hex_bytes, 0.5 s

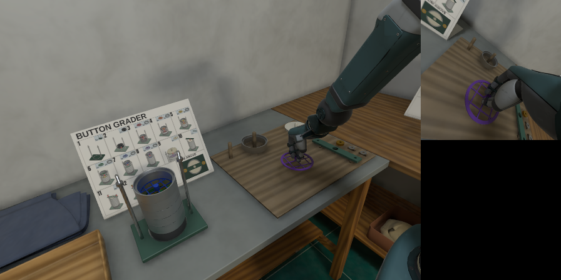R 229 471 628, 0 100 0, -22 0 97, 7, tips 16 36 124, 21 58 125, 4 57 125. Base. Camera 586, -6 51 86, 99 11 0

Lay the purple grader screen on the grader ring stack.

CA777542380780754BFFF7FB82B7F48037E67FF7FB7F1800800800800
